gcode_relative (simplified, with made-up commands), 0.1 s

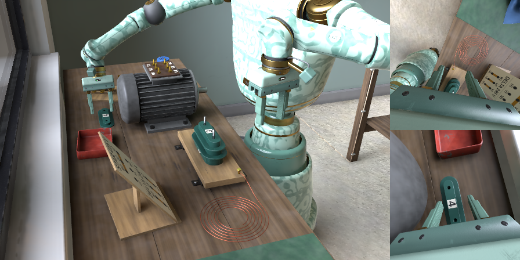R 610 -263 37, 9 43 -90, 97 -23 -1, 59. L 383 399 257, 0 0 -100, 100 1 0, 52. Base. Camera 966 1073 716, -42 -76 -49, -87 49 0

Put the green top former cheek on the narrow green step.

T1 G91 G1 X-0.2 Y0.6 Z-5.1
